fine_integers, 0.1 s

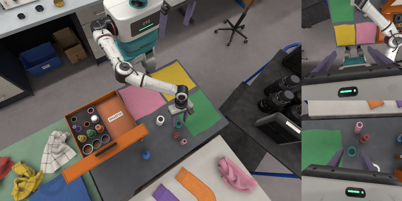R 684 -118 918, 35 -9 -93, -26 -97 0, 65. L 373 -9 1338, 0 0 -100, 0 -100 0, 128. Base. Camera 758 -439 1849, -29 26 -92, 58 81 5
68405,-11841,91838,30166,-3948,5614,6497,37294,-925,133833,31396,18,19,12800,0,0,0

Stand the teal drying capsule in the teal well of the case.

68788,-11875,90213,30156,-3950,5653,6497,37273,-929,133840,31396,17,20,12800,4,0,-1
